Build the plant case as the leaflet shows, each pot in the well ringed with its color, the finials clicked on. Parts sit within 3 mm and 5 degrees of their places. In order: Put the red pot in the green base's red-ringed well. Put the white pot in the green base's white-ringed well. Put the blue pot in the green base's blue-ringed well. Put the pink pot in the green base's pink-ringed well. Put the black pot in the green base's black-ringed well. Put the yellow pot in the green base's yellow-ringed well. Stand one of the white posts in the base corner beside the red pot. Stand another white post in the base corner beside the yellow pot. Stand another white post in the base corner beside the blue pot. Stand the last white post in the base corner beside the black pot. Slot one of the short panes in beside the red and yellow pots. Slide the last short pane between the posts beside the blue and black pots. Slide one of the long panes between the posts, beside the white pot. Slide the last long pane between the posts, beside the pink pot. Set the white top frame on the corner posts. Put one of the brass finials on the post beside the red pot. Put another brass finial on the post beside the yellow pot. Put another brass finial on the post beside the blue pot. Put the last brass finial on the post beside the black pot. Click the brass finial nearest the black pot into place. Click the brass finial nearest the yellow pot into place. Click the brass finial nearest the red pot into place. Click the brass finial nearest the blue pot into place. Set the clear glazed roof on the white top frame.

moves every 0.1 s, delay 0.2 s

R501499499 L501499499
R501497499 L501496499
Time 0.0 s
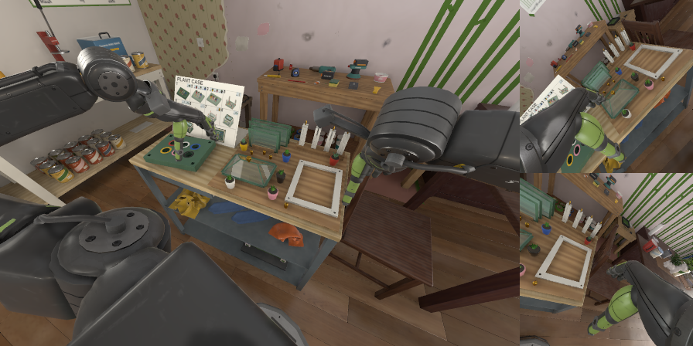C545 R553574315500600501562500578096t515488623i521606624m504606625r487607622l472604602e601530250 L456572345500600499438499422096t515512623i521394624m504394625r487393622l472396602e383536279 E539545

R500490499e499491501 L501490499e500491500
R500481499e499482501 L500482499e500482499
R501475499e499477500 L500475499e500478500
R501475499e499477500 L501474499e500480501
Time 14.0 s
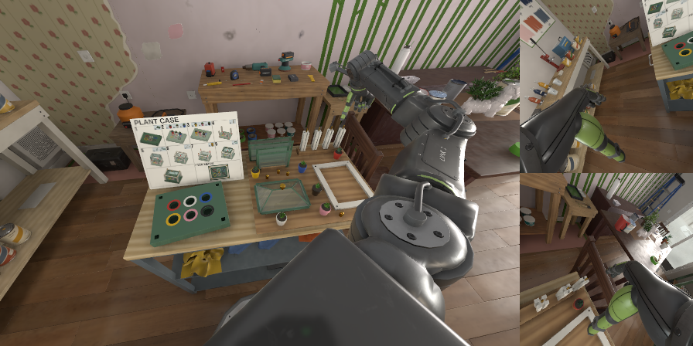C548 R593593418500600500576500565096t515489623i524604625m506605625r490540566l479539559e591554327 L376571213501600500563499422096t515512623i521394624m504394625r487393622l472396602e424535127 E461548

R506548499500496500500t500512500i500489500m500488500
R505548499500497500500t500512500i500490500m500488500
R503545499500497500500t500506500i500496500m500495500
R501536499t500505500i500498500m500495500
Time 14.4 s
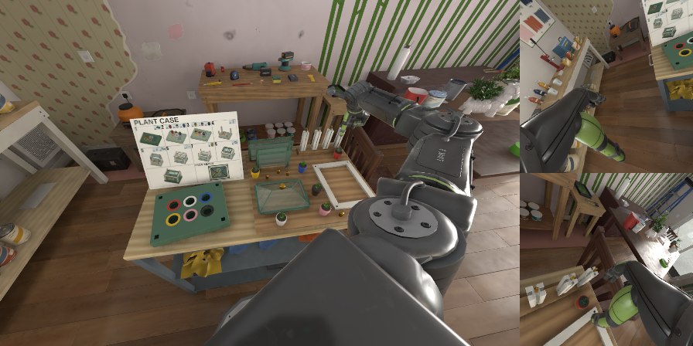C548 R597614418500600500571500570068t515505624i524587626m506589625r490540566l479539559e593556325 L376571213501600500563499422096t515512623i521394624m504394625r487393622l472396602e424535127 E461548

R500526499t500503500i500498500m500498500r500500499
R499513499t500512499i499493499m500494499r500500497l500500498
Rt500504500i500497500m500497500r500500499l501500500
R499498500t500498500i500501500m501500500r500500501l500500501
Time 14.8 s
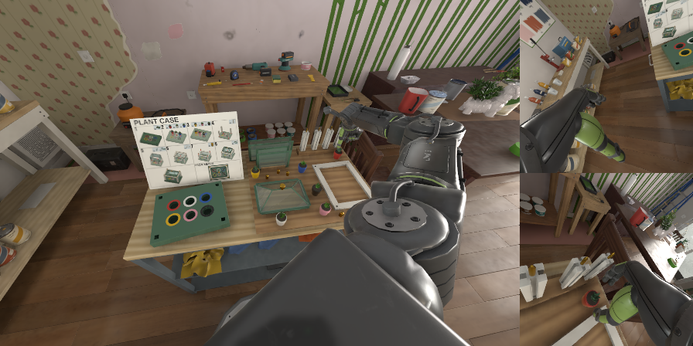C548 R598631417500600500569500572054t515513624i524581626m506582625r490540566l479539559e591560326 L376571213501600500563499422096t515512623i521394624m504394625r487393622l472396602e424535127 E461548

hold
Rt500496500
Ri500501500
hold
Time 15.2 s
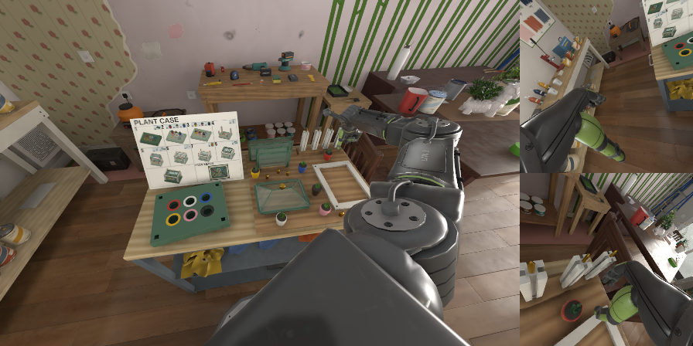C548 R598632417500600500569500572050t515515624i524579625m506580625r490540566l479539560e591560327 L376571213501600500563499422096t515512623i521394624m504394625r487393622l472396602e424535127 E461548

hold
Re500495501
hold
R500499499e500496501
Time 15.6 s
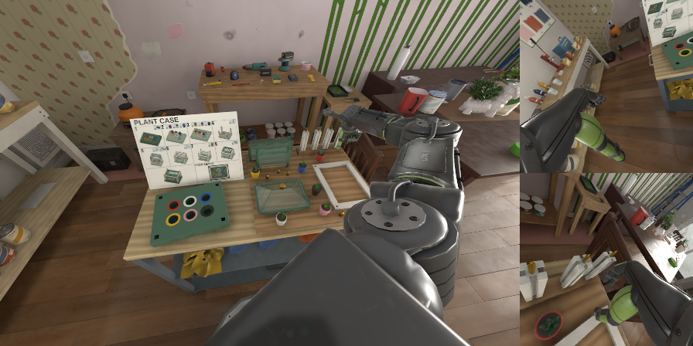C548 R598632417500600500569500572052t515513624i524580625m507580625r490540566l478539560e591560327 L376571213501600500563499422096t515512623i521394624m504394625r487393622l472396602e424535127 E461548

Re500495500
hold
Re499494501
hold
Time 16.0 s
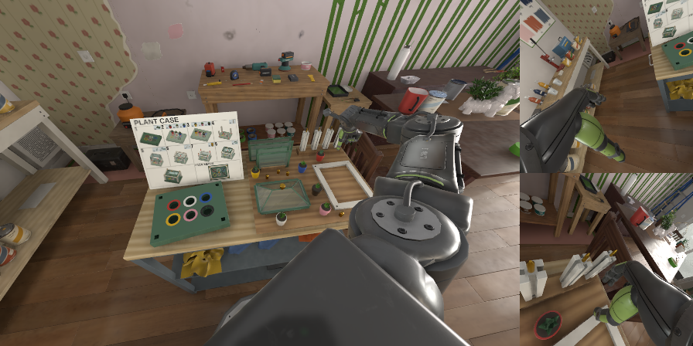C548 R598632417501600500569500572052t515513624i524580625m507580625r490540566l478539560e590558327 L376571213501600500563499422096t515512623i521394624m504394625r487393622l472396602e424535127 E461548

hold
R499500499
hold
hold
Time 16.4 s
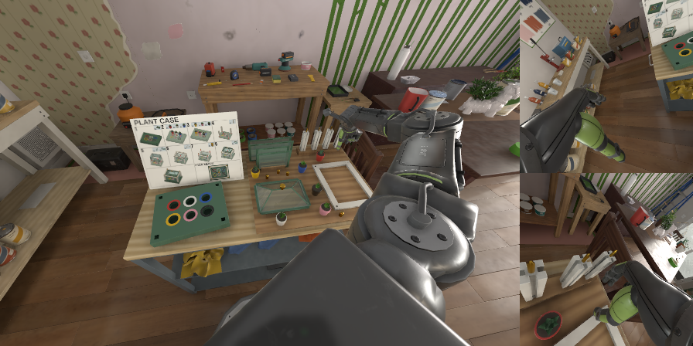C548 R598632417500600500569500572052t515513624i524580625m507580625r490540566l478539560e590556328 L376571213501600500563499422096t515512623i521394624m504394625r487393622l472396602e424535127 E461548

R490499498500500501500
R481500496
R481500496501500500500
R487499498501500500500
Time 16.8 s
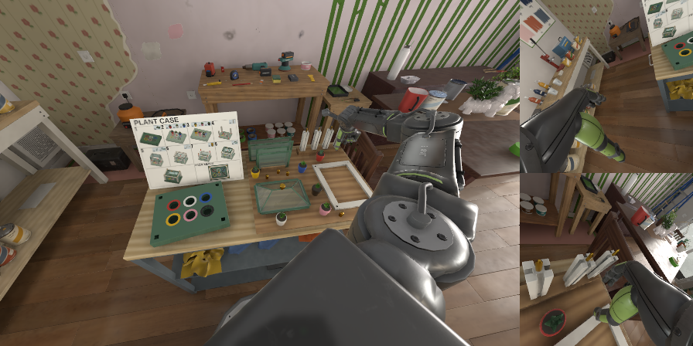C548 R595632417500600500569500572052t515513624i524580625m507580625r490540566l478539560e590556328 L376571213501600500563499422096t515512623i521394624m504394625r487393622l472396602e424535127 E461548

R493499499
hold
hold
hold
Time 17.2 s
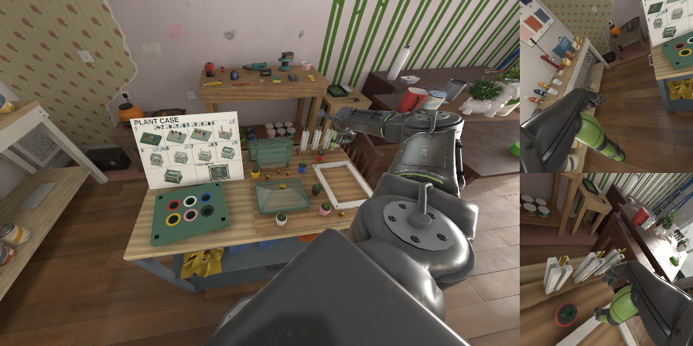C548 R590633416500600501569500572052t515513624i524580625m507580625r490540566l478539560e590556328 L376571213501600500563499422096t515512623i521394624m504394625r487393622l472396602e424535127 E461548

R498486499
R496473499
R488464498
R480464496
R473480495
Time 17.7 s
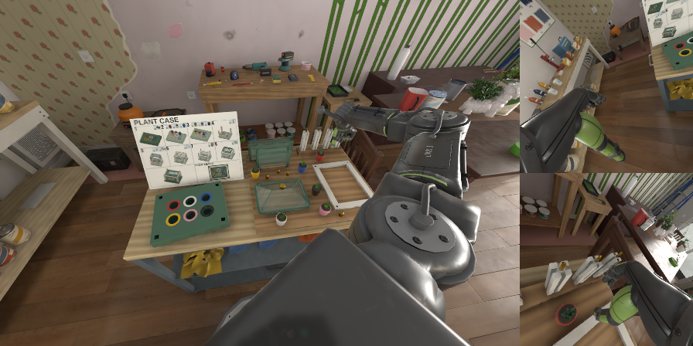C548 R589627416499600501569500572052t515513624i524580625m507580625r490540566l478539560e591555326 L376571213501600500563499422096t515512623i521394624m504394625r487393622l472396602e424535127 E461548

R472500496499500500500
R475520497
R481532497e489502511
R489532498e490501510
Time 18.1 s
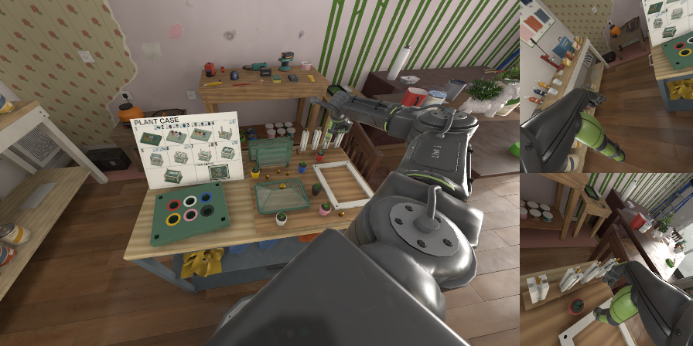C548 R579619415499600501569500572052t515513624i524580625m507580625r490540566l478539560e592554327 L376571213501600500563499422096t515512623i521394624m504394625r487393622l472396602e424535127 E461548

R494524499
R498512499
R500503499
hold
